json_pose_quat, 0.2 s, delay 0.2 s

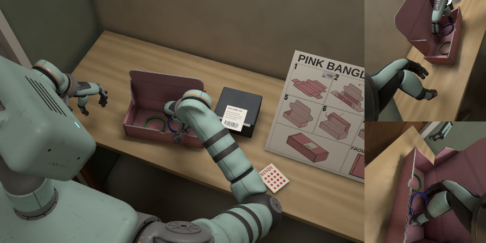R 492 -33 827, 15 -8 -99, 39 92 -1, 60, tips 12 0 106, 17 73 106, 3 73 105. L 417 192 882, -8 3 -100, -90 43 8, 40, tips 13 -13 104, 18 -66 105, 4 -66 105. Base. Camera -44 -327 1743, 49 26 -83, 40 -92 -5
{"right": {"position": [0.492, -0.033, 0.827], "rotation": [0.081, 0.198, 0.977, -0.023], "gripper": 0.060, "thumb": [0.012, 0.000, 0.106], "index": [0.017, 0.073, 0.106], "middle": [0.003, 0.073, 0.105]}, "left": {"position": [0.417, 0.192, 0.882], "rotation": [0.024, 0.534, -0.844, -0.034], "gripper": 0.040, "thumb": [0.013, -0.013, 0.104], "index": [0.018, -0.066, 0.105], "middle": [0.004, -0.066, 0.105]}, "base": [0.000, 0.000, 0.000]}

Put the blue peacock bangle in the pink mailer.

{"right": {"position": [0.493, -0.034, 0.797], "rotation": [0.085, 0.199, 0.976, -0.018], "gripper": 0.045, "thumb": [0.013, 0.012, 0.106], "index": [0.018, 0.065, 0.105], "middle": [0.003, 0.069, 0.105]}, "left": {"position": [0.417, 0.191, 0.882], "thumb": [0.012, -0.013, 0.104], "index": [0.018, -0.065, 0.105]}}
